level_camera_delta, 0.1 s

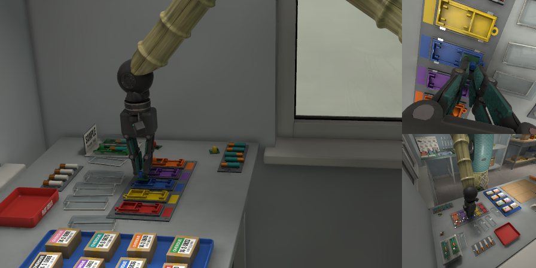R -171 604 1403, 0 100 0, -99 0 17, 12. Base. Camera 655, -1 35 94, 100 4 0

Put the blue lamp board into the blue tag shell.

R500503500500500500488 B500500500
